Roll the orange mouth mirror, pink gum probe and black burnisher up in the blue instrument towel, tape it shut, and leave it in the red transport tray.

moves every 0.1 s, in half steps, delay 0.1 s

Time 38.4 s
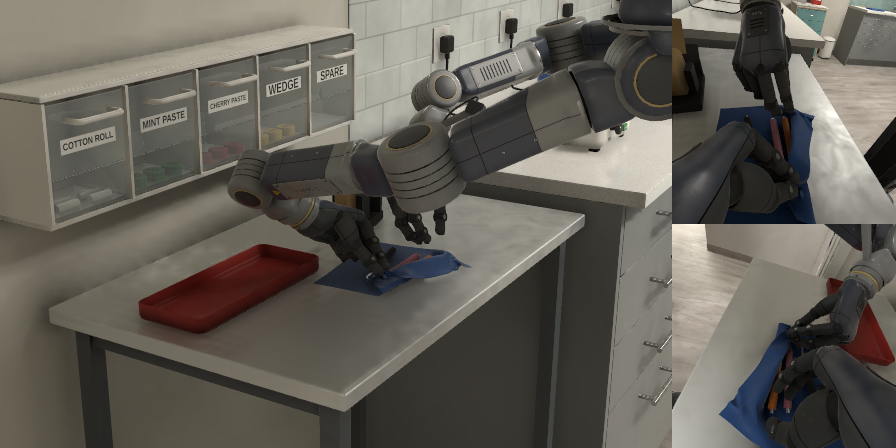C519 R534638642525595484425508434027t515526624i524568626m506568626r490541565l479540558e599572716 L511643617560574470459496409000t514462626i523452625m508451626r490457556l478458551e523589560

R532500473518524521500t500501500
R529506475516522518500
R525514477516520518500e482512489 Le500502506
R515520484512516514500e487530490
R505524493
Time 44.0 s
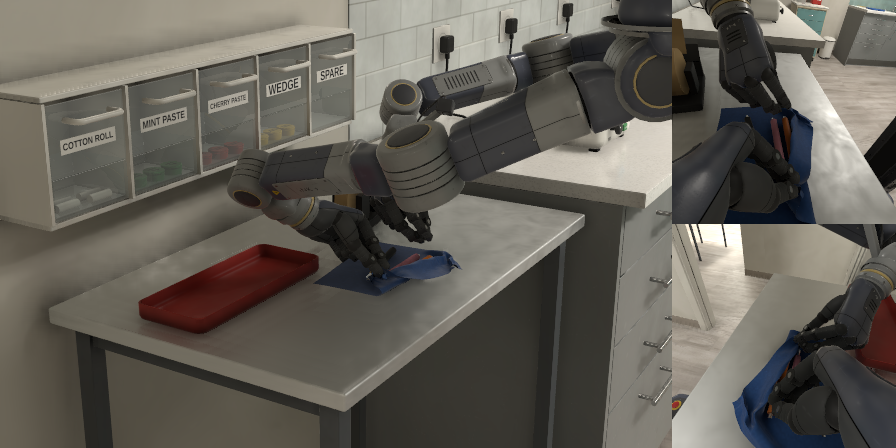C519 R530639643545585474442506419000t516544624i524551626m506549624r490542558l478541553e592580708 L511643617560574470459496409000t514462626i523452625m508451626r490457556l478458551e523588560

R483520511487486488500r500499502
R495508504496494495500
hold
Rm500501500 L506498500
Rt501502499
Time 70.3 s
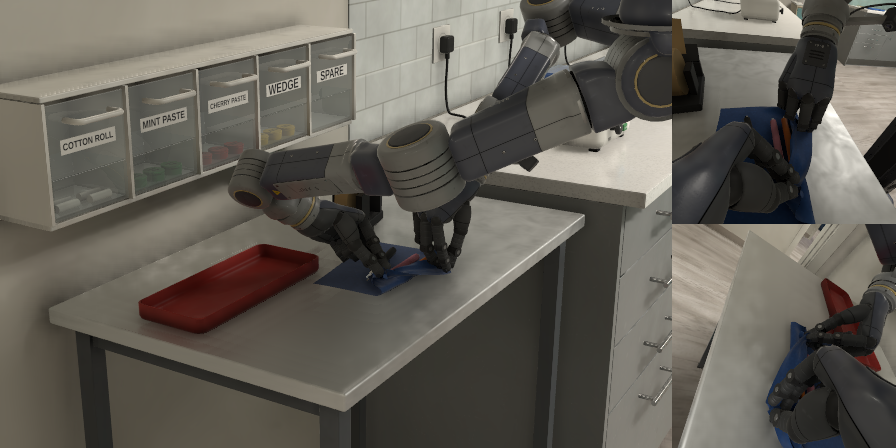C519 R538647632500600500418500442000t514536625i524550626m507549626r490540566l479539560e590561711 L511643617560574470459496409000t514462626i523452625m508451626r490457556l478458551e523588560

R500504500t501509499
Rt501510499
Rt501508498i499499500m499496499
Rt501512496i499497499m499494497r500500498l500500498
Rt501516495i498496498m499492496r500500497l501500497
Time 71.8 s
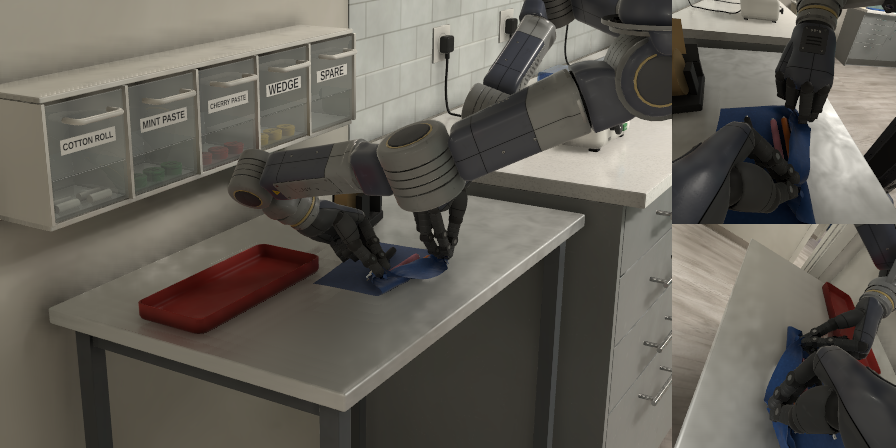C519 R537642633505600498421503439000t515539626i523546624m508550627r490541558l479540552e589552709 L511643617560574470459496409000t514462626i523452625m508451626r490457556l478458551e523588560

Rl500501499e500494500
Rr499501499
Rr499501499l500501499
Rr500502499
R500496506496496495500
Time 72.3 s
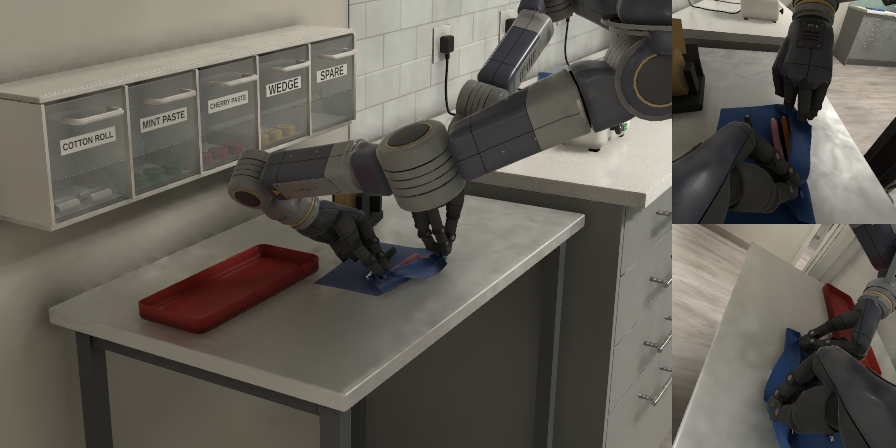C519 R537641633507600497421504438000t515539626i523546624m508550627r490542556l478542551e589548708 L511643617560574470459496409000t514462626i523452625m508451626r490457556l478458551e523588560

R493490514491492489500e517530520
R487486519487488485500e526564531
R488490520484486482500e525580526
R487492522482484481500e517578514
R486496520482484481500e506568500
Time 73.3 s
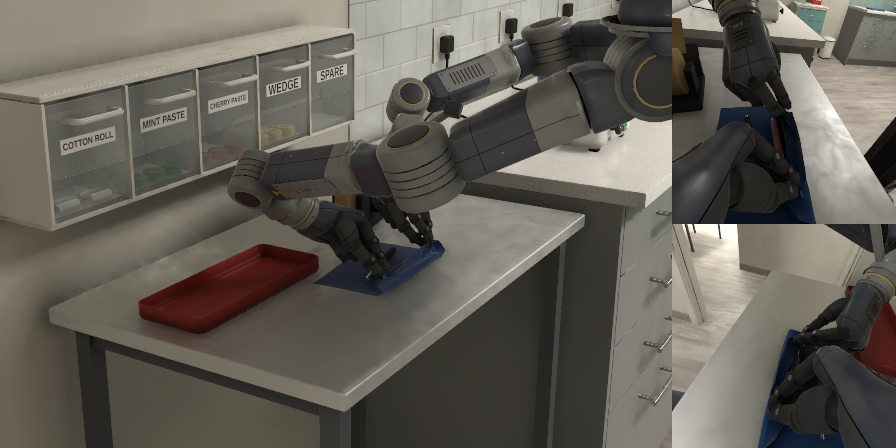C519 R530639642540589477441506420000t515539626i523546624m508550627r490544556l478542551e592574710 L511643617560574470459496409000t514462626i523452625m508451626r490457556l478458551e523588560

R486518517484484482500
R489516512486488483500
R495508507492494491500
Rt501514496m499493496
Rt501512497m499493497r500499501l501500501
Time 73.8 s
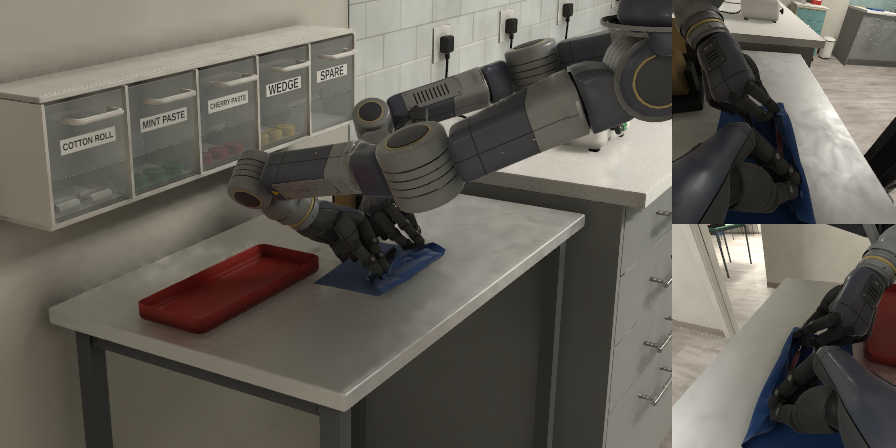C519 R527643645554579472450503414000t514539626i523546624m507550627r490544556l478542551e583581698 L511643617560574470459496409000t514462626i523452625m508451626r490457556l478458551e523588560

Ri500497499r500499502
R503498500t501512496l501499502
Ri499497499
Rt501513496
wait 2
R505498503t501508497i500501500m499498497r500499501l500500501 L502498496t502486495i499503499m498504497r500500501l501501501
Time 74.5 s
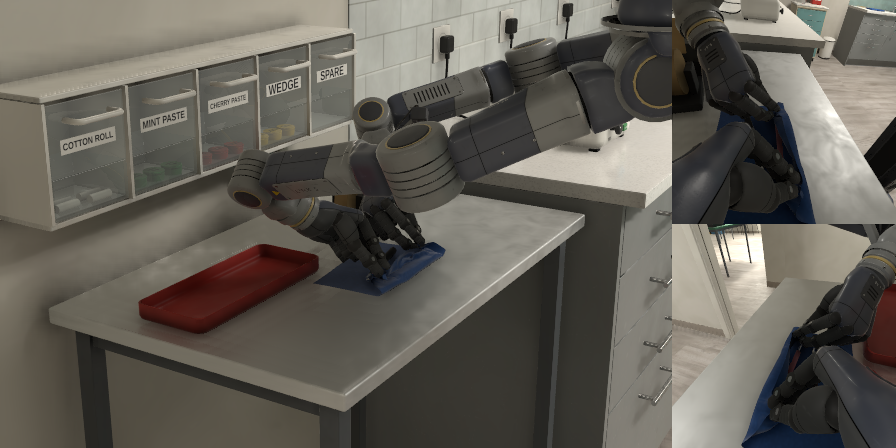C519 R527642645554580472450504414000t515539626i524547624m507550627r490543558l479541553e583581698 L511643617560574470459496409000t514462626i523452625m508451626r490457556l478458551e523588560

R505498506t500496499i502511502m500509499r499499502l501499504 L499498493t501500498i501490502m499492499r500501504l501502503
R505492506t500486499i501520502m500517499r500498506l500499503 L500492494t501512499i501482502m500481500r500502508l501503506
R505484503t500483499i500519501m500518499r500500504l501498504 L502482496t501516499i500481501m500480499r500501505l500501505
R515478496501506510500i499514499r500500504e527488535 L515476493511496507500i500484499l500501503
R528474487499514524500i499506499r500500502l500499502e557484567 L531472490523494515500t500506500i500491499m499495500r500500502l500500502
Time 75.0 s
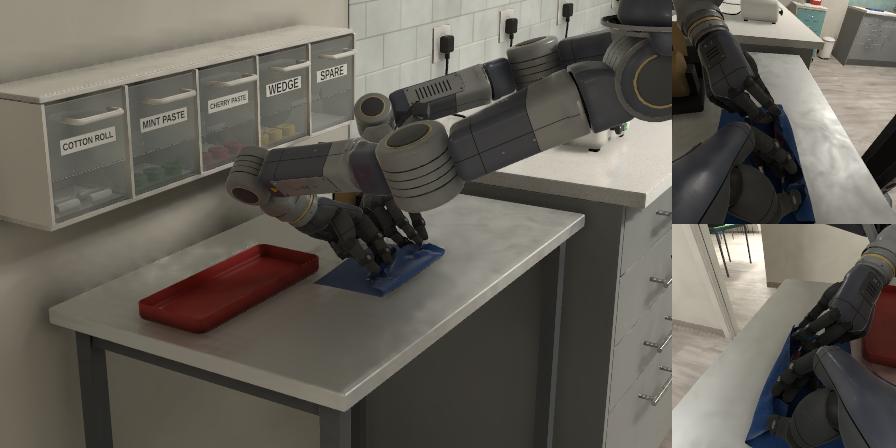C519 R528640646553580472449503414025t515527625i524566626m507567625r490541563l479539557e584581700 L511641616559575470459496409024t515473624i524436627m507432625r490459563l479461557e523588559

R540480479503512529500t500498500r500500502l500500502e567488567 L542478485524494522500i500497499
R547494476510506528500r500500502e551486548 L548492480518498527500r500500502l500500502
R539510478516500525500e533488530 L541510481515502530500r500500502
R519522489517498523500r500499501e517492514 L520522493513504531500
R497522500515498521500e504492505 L498522504512502529500r500501501
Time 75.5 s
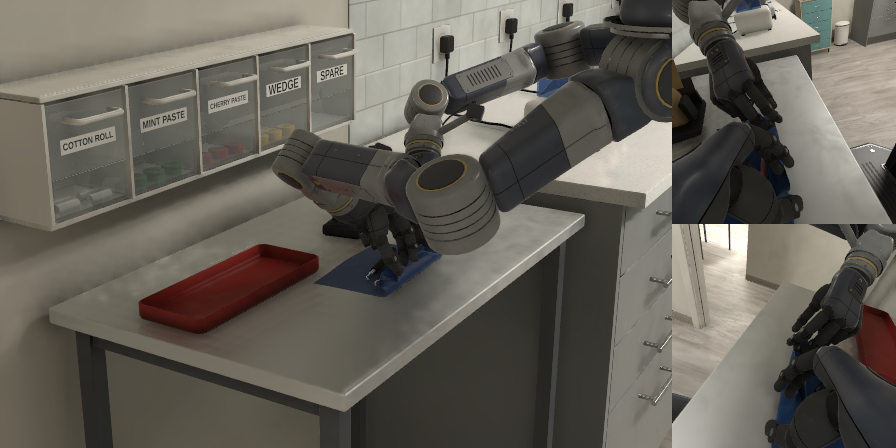C519 R536640641529593477444497417032t515523624i524570625m507570625r490541566l479539559e598576714 L520640612540591487461504408031t515476624i524431625m506430626r490459565l478461559e530593535

R479514512515498521500e494488500 L480512514509502526500
R470504517516498518500 L472504516508502525500
R469500519513498515500 L470498517508502522500e494492505
R469498519510500515500 L470498517507500520500e492490506
R469498516510500515500 L470500517507500520500e492492509
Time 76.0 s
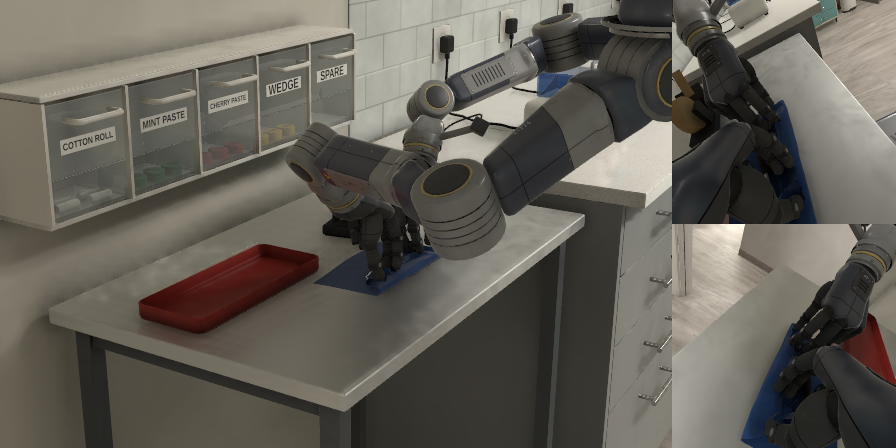C519 R529643646513599491446499416032t515523624i524570625m507570625r490540566l479539559e597573715 L513642616517598494459502409031t515476625i524431625m506430626r490460566l478461559e532594532

R464496523512500514500 L461496520507500520500
R451490539513500515500 L443490522507500520500
R445494547509500514500 L433494523506500516500
R450512543505500506500e483516483 L439512520
R463526531e480516480 L456524513501500504500
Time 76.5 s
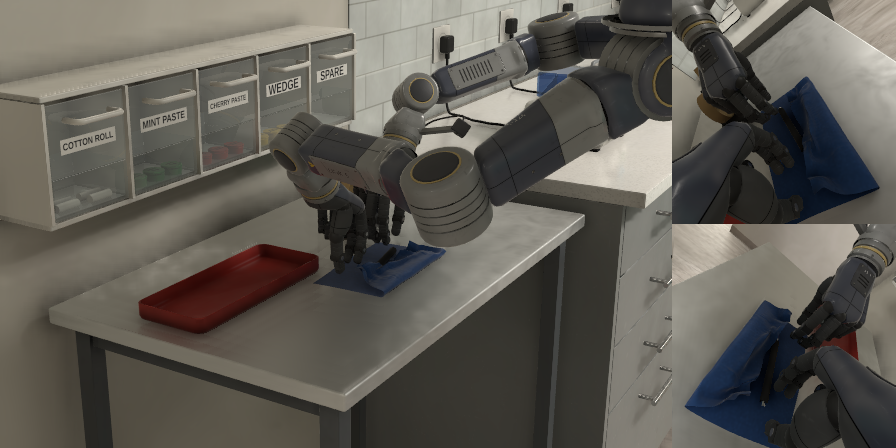C519 R515642655500600500446500416032t515523624i524570625m507570625r490540566l479539559e595572713 L497642622501600500459500409031t515476624i524431625m506430626r490460566l478461559e529591537

R486524514e488518486 L480522507
R500516503e496516493 L498516501
R504506499e500506497 L506510498500500500500
R504504499
hold
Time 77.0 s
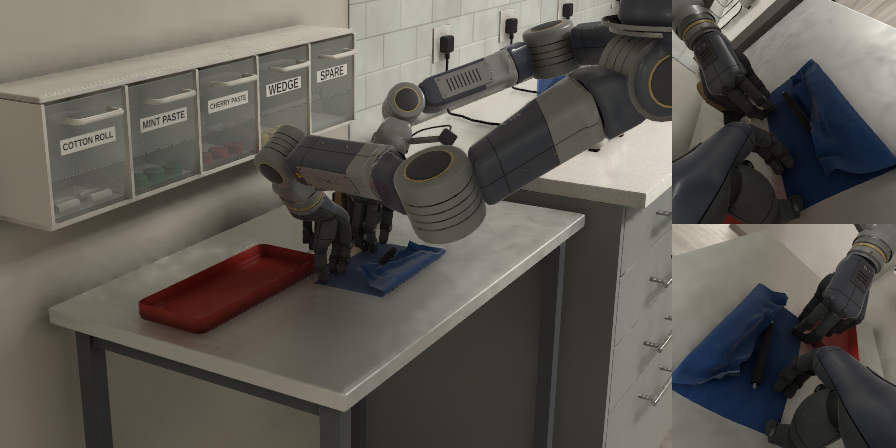C519 R512647658500600500446500416032t515523624i524569625m507570625r490540566l479539559e592575710 L493647624500600500458500409030t515476624i524431625m506430625r490460566l478461559e527592542

Rt500501500
Li500499500
Ri500501500 Lm501500500
Rt500505500i500496500m500495500 L503504500t500495500i500505500m500505500
R502504499501500502500 L504506502i500505500
R500504497t500505500i500496500 L504506502501500502500i500505500m500505500
R502504496501500502500t500505500i500495500m500495500 L504506502t500495500i500506500m500505500
R502504496t500505500i500495500 L505506503501500502500t500494500m500505500
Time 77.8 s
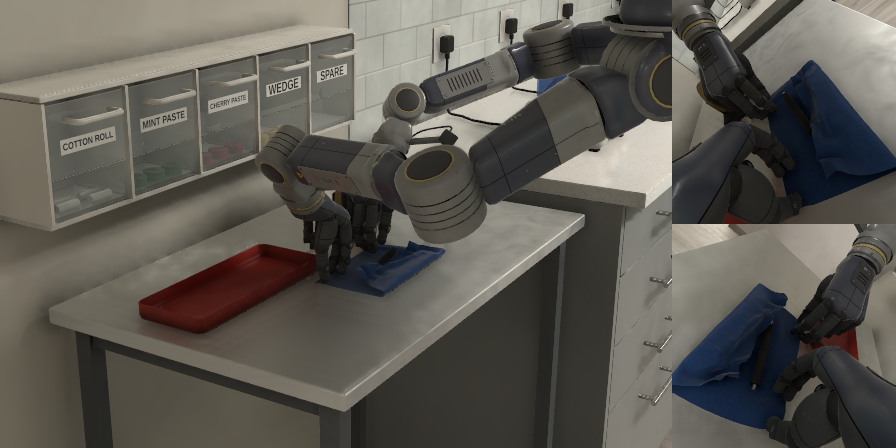C519 R511647658499600501446500416024t515528624i524567625m507566625r490540566l479539559e592575710 L493647624499600501458500409024t515473625i524434626m506435625r490460566l478461559e527592542

R502504496501500502500i500495500m500495500 L505506503i500506500m500505500
R502506496t500505500i500494500m500495500 L507506502500500503500t500494500i499507500m500506500
R502506496501500502500t500505500i500494500m500495500 L507508502t500493500i499507500m500506500
R502506496t500505500i500494500m500495500 L504508502t500494500i500507500m500506500
R502506496503498500500t500505500i500493500m500495500 L504508502500500503500t500494499i500502499m500506499
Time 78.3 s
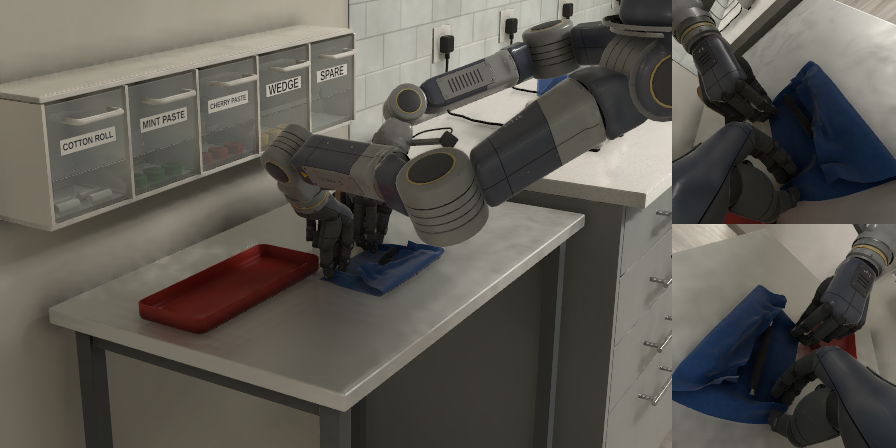C519 R511647656497600501446499416010t515534625i524560626m507558625r490540566l479539559e592575710 L494647626498600502458501409009t515466625i524441626m506443626r490460566l478461559e528593542

R502506496t500505500i500493500m500495500 L504508502t500494500m500506500
R502506496504500502500t500505500i500493499m500495500 L506508500t500494500m500505500
Rt500506500i499492498m500495500 L504506502501500502500t500494500m500505500
R502506499t500507500m500494500 L505508503501500502500t500493499e499498498
Rt500504499i499498500m499497499 L505508503t500494498i500501500m500504498e498498501
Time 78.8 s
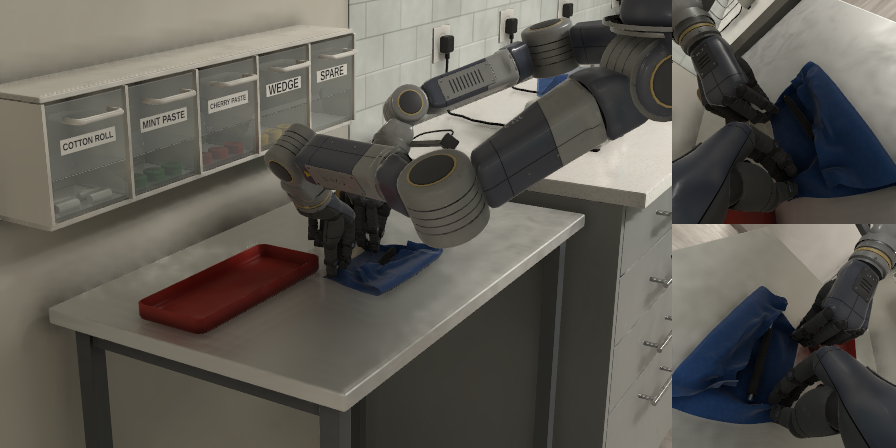C519 R510647655496600503446500416000t515540625i524551626m507552626r490540566l479539559e591574709 L494646626496600503459501409000t515461626i524443625m507449627r490460566l478461559e528593541

Rt501509497i499496499m499495497r500500499 Lt501488496i499504499m499506497r500500498l501500499
R502508499501500502500t501516495i498492497m499491496r500500497l500500498 L505508503500500500500t501485494i499506498m499508495r500500497l501500497
Rt501517495l501500497 Lt501485495m499508496r500500497
Rr500500497 Lr500500497l501500497
Rr500500497l501501497 Lr500500497l501499498
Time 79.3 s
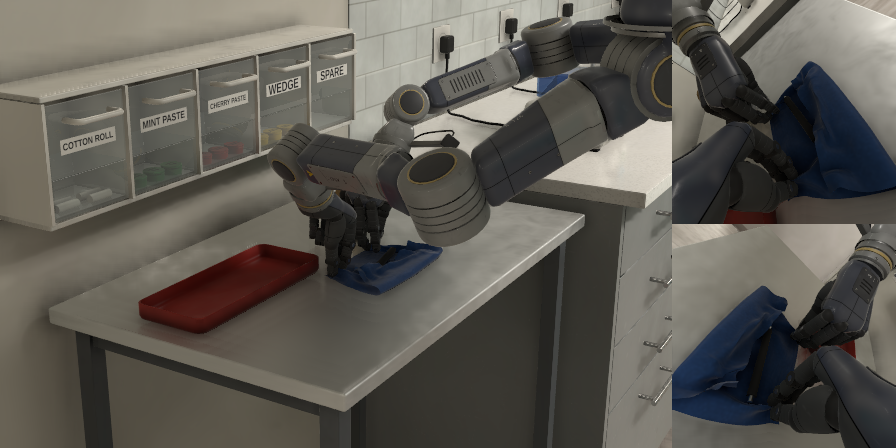C519 R510646655495600504446500416000t515540626i525549625m507551627r490540564l479539558e591574709 L495647627495600503459500409000t515460625i523447624m507449627r490460563l479461557e528593541

R503506500m498491496r500500497 Lr500500497l501499498
Rr500500497l500500498 Lr500500497l500500498
Rr500500497l500500498 Lr500500497l500500498
Rl500500498 Ll500500498
R503502500r500501498l500501498 L504504499r500499498l500499498
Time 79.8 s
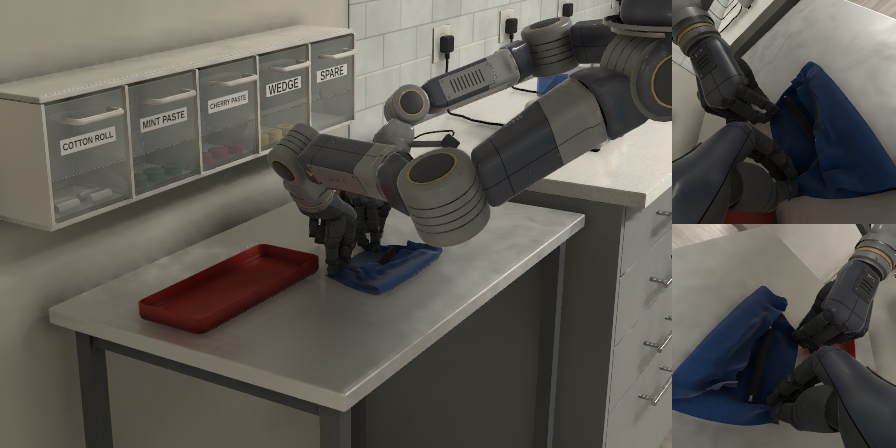C519 R510646655495600504446500416000t515540626i525549625m506550627r491540559l479539553e591574709 L495647627495600503459500409000t515460625i523447624m507449627r491460559l479460553e528593541

R503496500497498500500 L504496499
R503488500500498503500r499501498l500501499 L506488498501500502500
R506480498504498507500r499501499l500501499 L510482497504498507500r499499499l500499499
R513478494508500512500 L513478494505498512500
R516478491507500515500r500502499l500501499 L516478491507500515500r499499499
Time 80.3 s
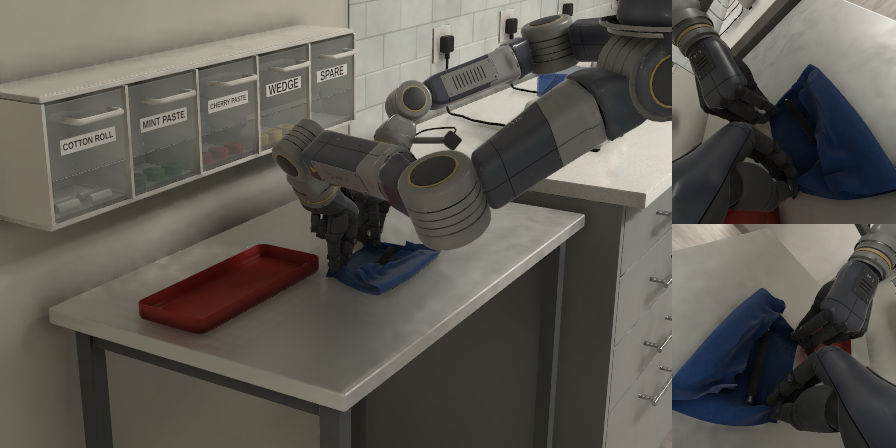C519 R510644655492600505447500415000t515540626i525549625m506550627r490541557l478541551e592573710 L496644627492600504459500409000t516459625i523447624m507449627r490459557l479459551e529593539

R515482493506500513500e506472510 L513482494508500512500r500498499
L509492498
L503498500
hold
hold
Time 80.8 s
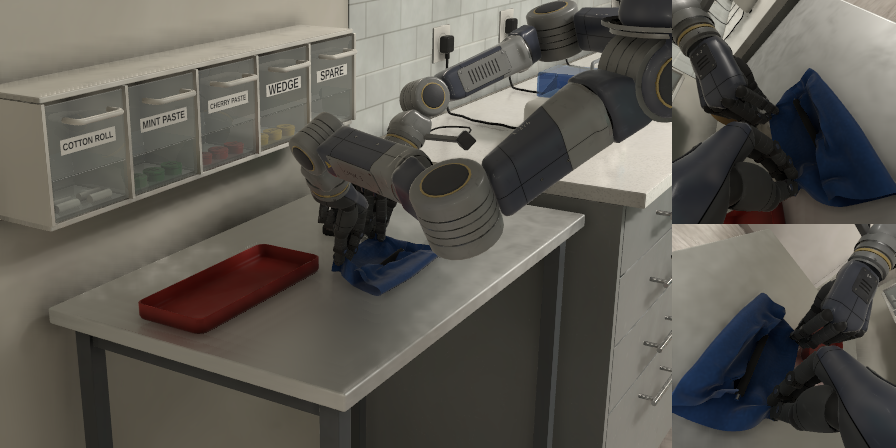C519 R512641654485598509447499415000t515540626i525549625m506550627r490543556l478542551e594567713 L497641626485599508459501409000t516459625i523447624m507449627r490457556l478458551e531594534

hold
R504498499
L504498499
hold
hold
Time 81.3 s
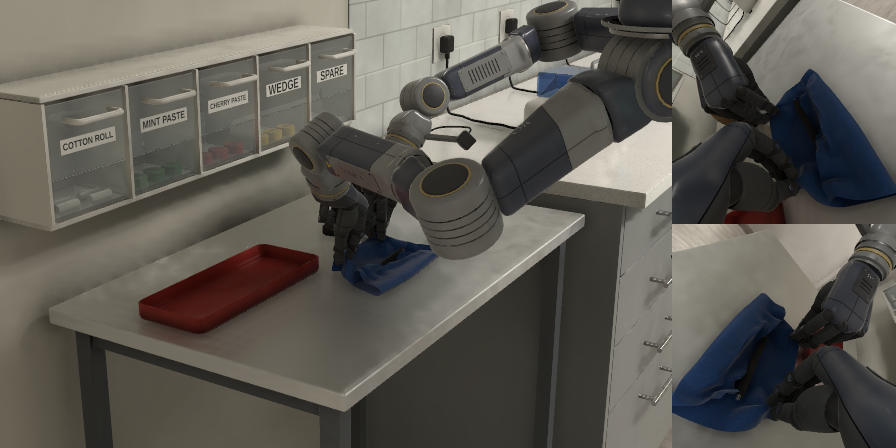C519 R512641654485598508447499415000t515540626i525549625m506550627r490543556l478542551e594567713 L497641626485599508459501409000t516459625i523447624m507449627r490457556l478458551e531594534

R512490495509500514500 L510490494507502515500e513502476
R521482490515500527500 L521482488513502528500
R527480488515500530500 L525480486516500528500
R527484488514500525500e505458503 L522484489514500525500
R524490488512498524500e515510511 L519488492512500524500
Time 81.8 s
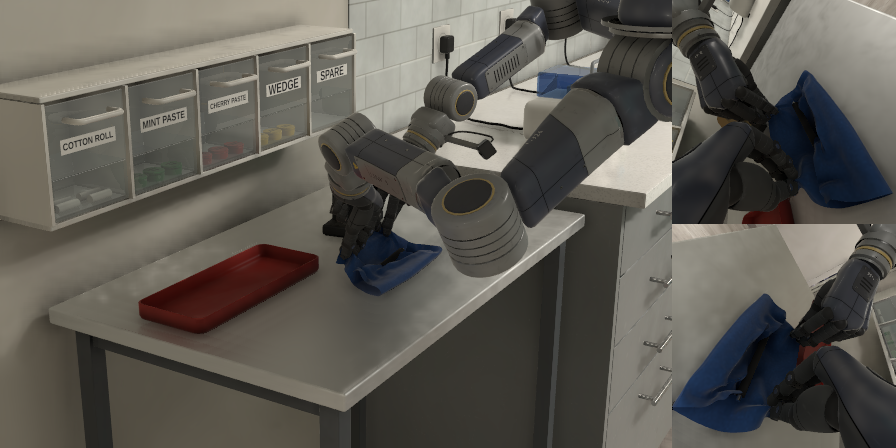C519 R515638652468593518447498415000t515540626i525549625m506550627r490543556l478542551e595557714 L500638624468593517459503409000t516459625i523447624m507449627r490457556l478458551e537596526

R522496489514498525500 L519494492514500525500
R522498489515500527500 L523498491516502528500
R522500489516502531500 L527500488517502530500
R522504489517500533500 L525506486516500531500e573536472
R522510489518500534500 L525512486516500531500e579532475
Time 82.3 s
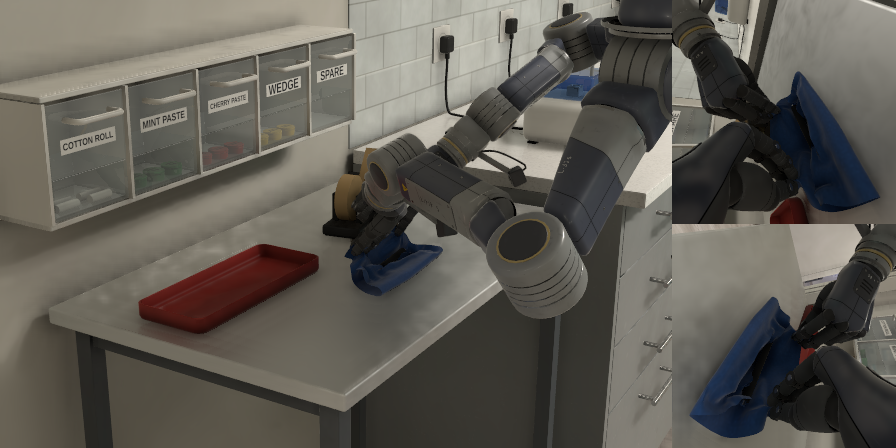C519 R520637649446579529448496415000t515540626i525549625m506550627r490543556l478542551e603574719 L505636621445578530457504410000t516459625i523447624m507449627r490457556l478458551e552605516

R522516489518500534500 L525518486516500531500e584530479
R527528488517500533500 L527528488517500533500e584524479
R527534488516500528500 L527532488516500528500e568510479
R518520490510500518500 L516522491509500516500e535500486
Le507498496
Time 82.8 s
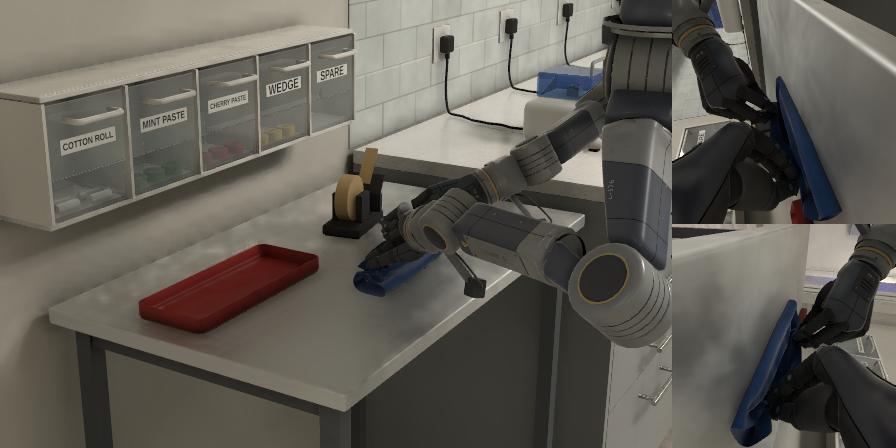C519 R526642646427556539449494414000t515541626i525549625m506550627r490543556l478542551e619602713 L511642618426555540456506410000t516459625i523447624m507449627r490457556l478458551e574611510

hold
hold
hold
L504498499
hold
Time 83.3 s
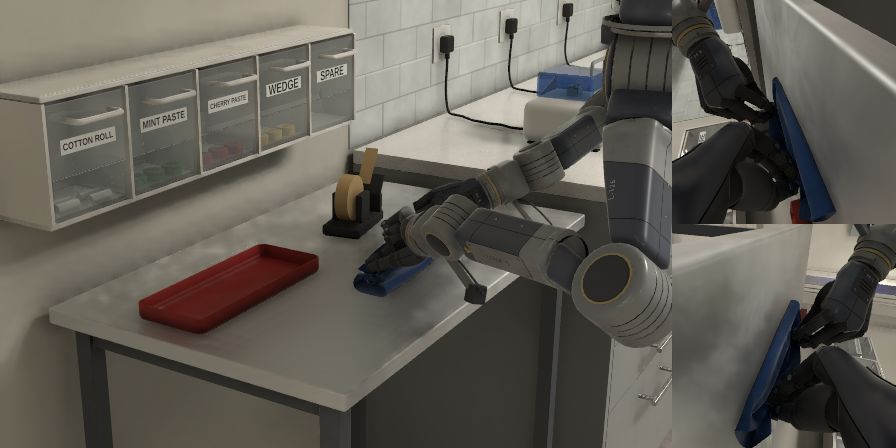C519 R526642646426555540449494414000t515541626i525549625m506550627r490543556l478542551e621604712 L511642618426554540456506411000t516459625i523447624m507449627r490457556l478458551e575611509

hold
hold
R503500497 L499500496
R505500496501500502500 L499496493t500491497i500499500m499505497r500500501l500500501
R507498496 L504486492t499502498i500493501m499495498r500503503l501501503
R506498498 L505478493502502499500t499512499i500488501m499486499r500503506l501502507
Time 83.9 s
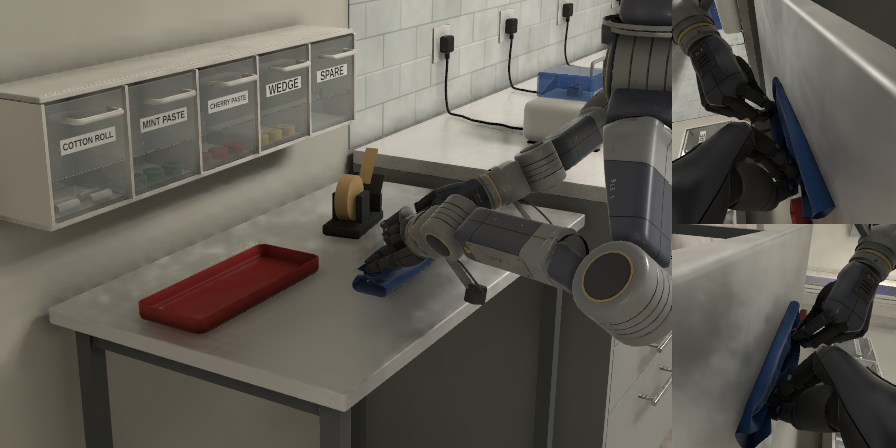C519 R526643646426554540449494414000t515541626i525549625m506550627r490543556l478542551e621605711 L511642617426554540456506411000t516459625i523446624m507448627r490457556l478459551e575610509

R506498498 L499470498505512490500t499515500i500488501m500485499r500501505l500502505e481490496
R506498498 L491464505509522482500m500488500r500500504
R506500498 L478466514505518478500t500506500m500495500r500500502l500500502
R506500498 L463478521492506475500r500500502
L458498525482498473500r500500502
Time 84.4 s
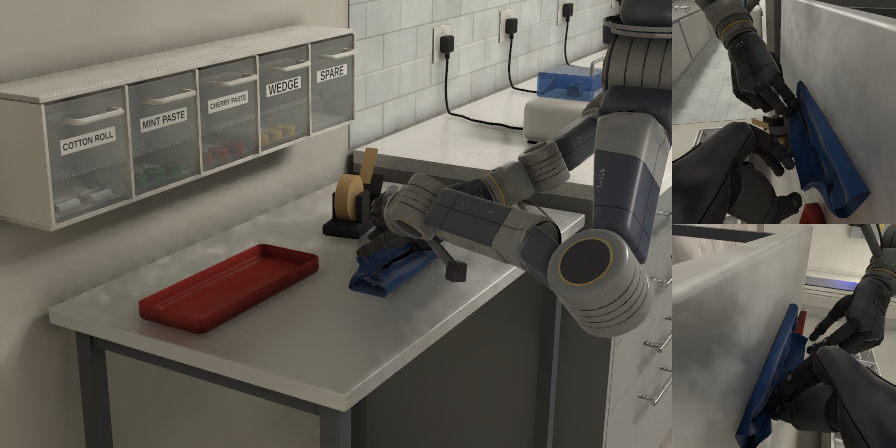C519 R528643645426554540449494414000t515541626i525549625m506550627r490543556l478542551e622605711 L508634619440563550447515417025t515473624i523433625m506432625r490460563l478461558e567607508

L463518524480496473500r500500502l500500502
L479528515483496477500r500500502
L497530505489496483500
L510522494494498490500
L522514489497500497500
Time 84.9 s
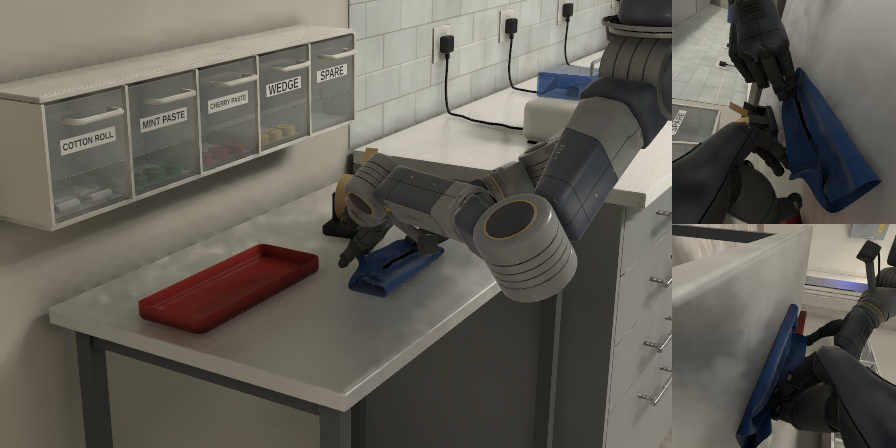C519 R528643645426554540449494414000t515541626i525549625m506550627r490543556l478542551e622606711 L502641623454581537452513413026t515474624i523433625m506432625r490460566l478461560e548599515

L528506487
L531502484
L531500484
L531502484
L528502490
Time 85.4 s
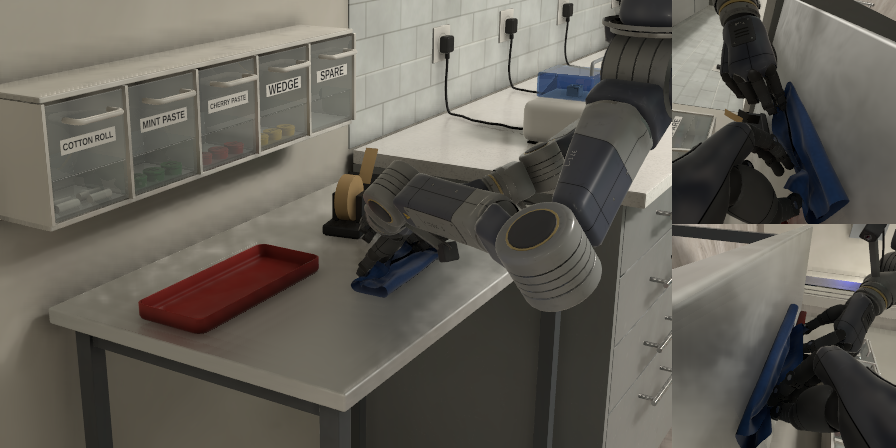C519 R528642645426554540449494414000t515541626i525549625m506550627r490543556l478542551e622606711 L509642619454581537453513413026t515474624i523433625m506432625r490460566l478461560e554601511

L523502496
L514504501
L507504502
hold
Li501499500
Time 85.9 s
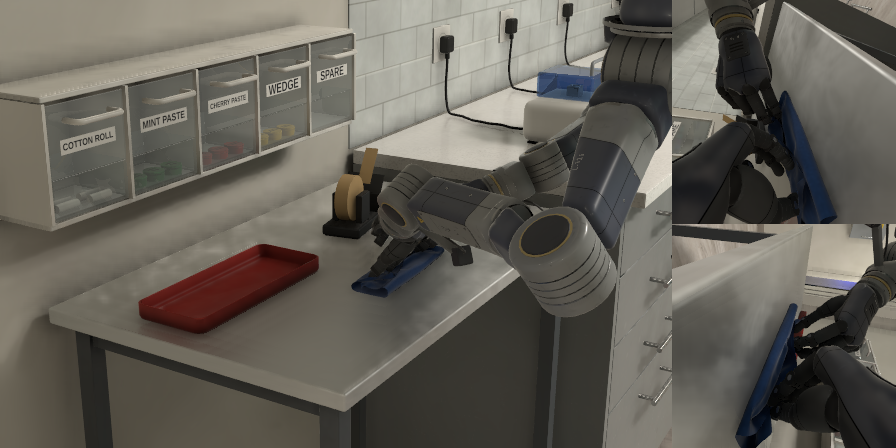C519 R528642645426554540449494414000t515541626i525549625m506550627r490543556l478542551e622606711 L513643618454581537453513413026t515474624i523434625m506432625r490460566l478461560e557601509

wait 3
Li501499501
hold
R500500500 Li501498501
Li501498500
hold
hold
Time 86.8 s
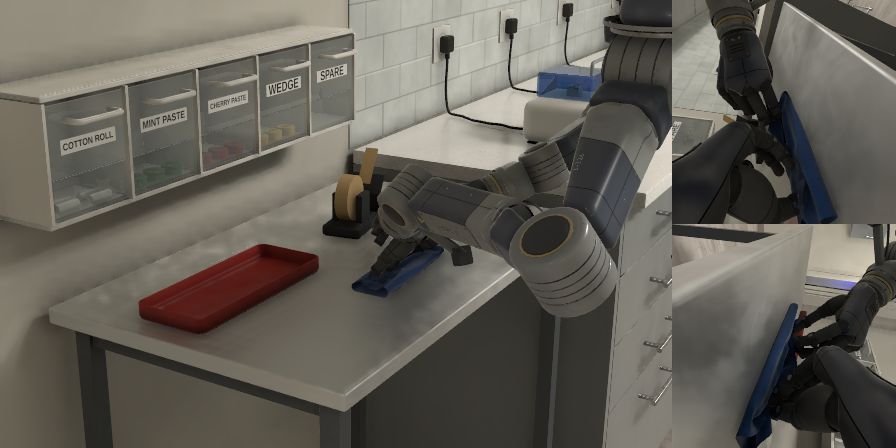C519 R528643645426554540449494414000t515541626i525549625m506550627r490543556l478542551e622606711 L513643618454581537453513413026t515474624i524433625m506432625r490460566l478461560e557601509

R504498505
R506496508t501512496i498496498m500496496r500500501l500500501
R508488504t501500498i500506500m500506498r500499502l501499503
R508478501497498500500t500488498i499515500m500516499r500498506l501498507
R497468505487484498500t500484499i500516501m500516500l500498505
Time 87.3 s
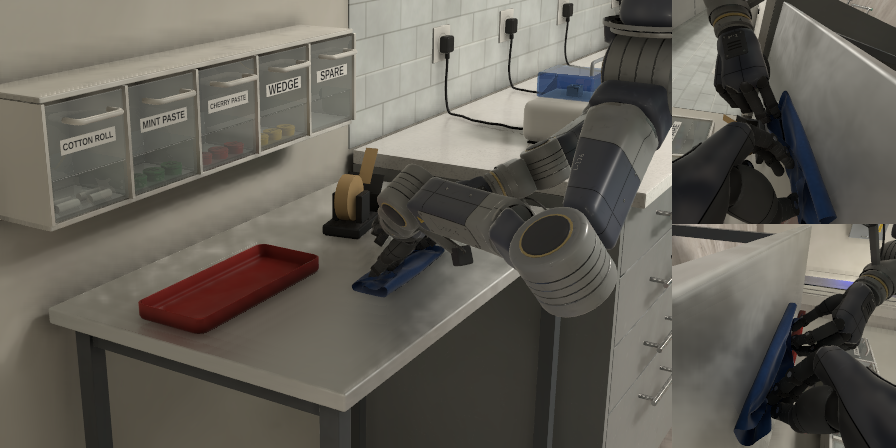C519 R529641646426554540450494414000t515541625i525553625m506553625r490542558l478541553e623605712 L513643618454581537453513413026t515474624i524432625m506432625r490460566l478461560e557601509

R482466516478474495500i499513500m500513500l500499503
R467476526477484485500i499506500m500505500r500500502l500500502
R458490525484498475500t500498500m500501500r500500502 Li501500500
R460506518487502469500r500500502
R469520513488504471500r500500502l500500501
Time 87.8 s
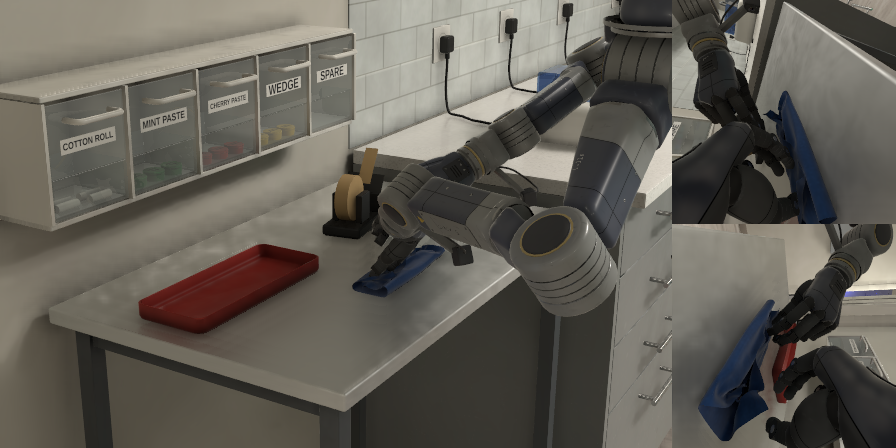C519 R521636650431569521458486411027t515526624i523568626m506568625r490541564l478540558e615584721 L513643618454581537453513413026t515474624i524433625m506432625r490460566l478461560e557601509

R487524506491504477500r500500502 Li500500501
R504522499493502482500l501500501
R518516493
R527508488
R531502484e514518504
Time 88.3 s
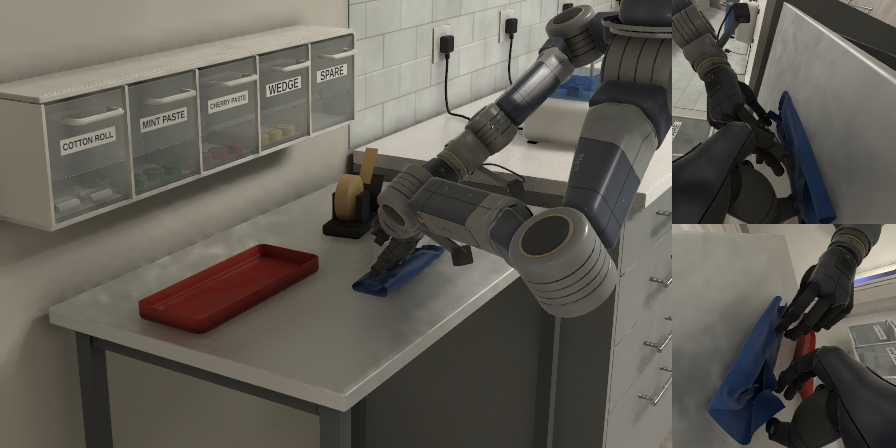C519 R521642650444581518454487412027t515526624i523568626m506568625r490541566l479539559e605571720 L513643618454581537453513413026t515474624i524432626m506432625r490460566l478461560e557601509

R533500483e510512502 Li501500500
R531500484e513516502
R530500485499500498500e513514502 Li501500499
R527496485498502494500
R523492491495502488500
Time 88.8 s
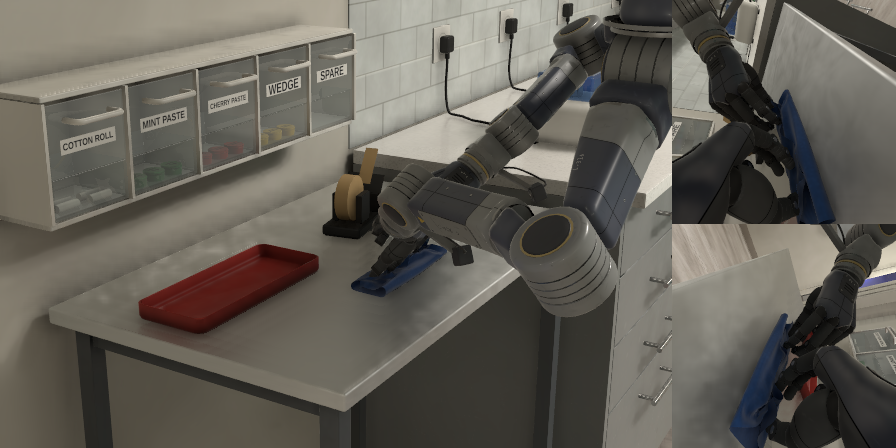C519 R529642646445582517453487412027t515526624i523568626m506568625r490541566l479540559e609576721 L513643618454581537452513413026t515474624i524433625m506432625r490460566l478461560e557601509

R519474504491508484500
R518458521488516479500
R518456537483522477500 Li500500501
R516462544482524479500
R512478529488516486500
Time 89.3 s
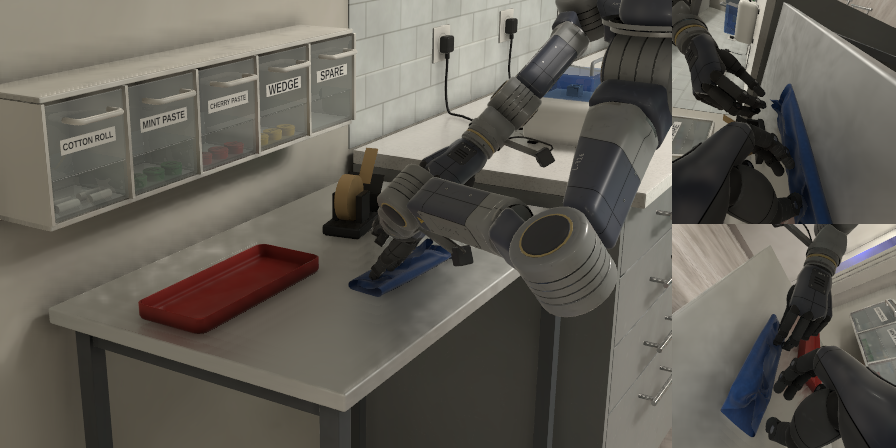C519 R534634650462592514440487421027t515526624i523568626m506568625r490541566l479540559e609560723 L513643618454581537452513413026t515474624i524433625m506432625r490460566l478461560e557601509

Li500499500
hold
hold
R502498499
hold
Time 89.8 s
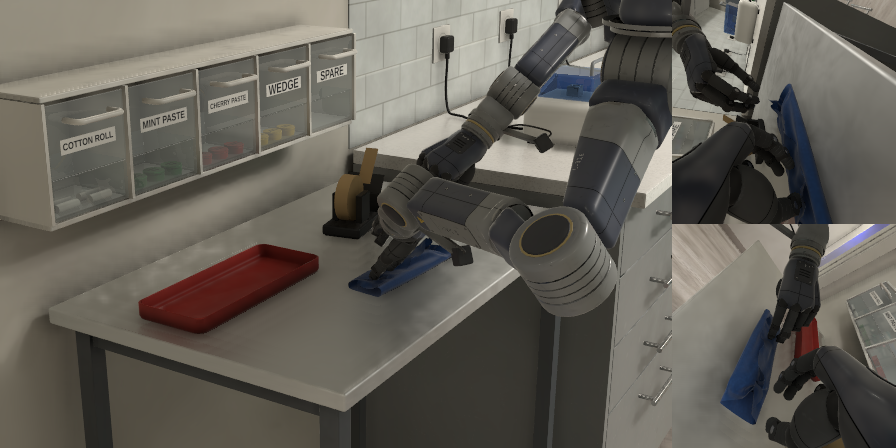C519 R535633653467594512436487425027t515526624i523568626m506568625r490541566l479540559e610554723 L513643618454581537452513413026t515474624i524433625m506432625r490460566l478461560e557601509

hold
hold
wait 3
Rt500496501i500505501m500496498
Rt500485502i498518502m499484486
Rt500472501i497529501m499479469
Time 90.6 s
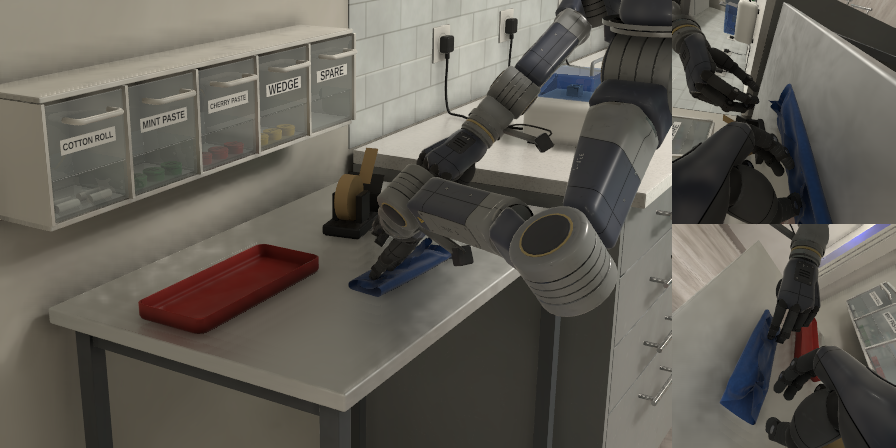C519 R535633653467593512436487424028t515525625i523569626m506567625r490541566l479540559e610553723 L513643618454581537452513413026t515474624i524433625m506432625r490460566l478461560e557601509

Rt500468498i493530497m500482459
Rt500476497i494520496m501492466
Ri495509497m501497484
Rm500499494
Rm500500496
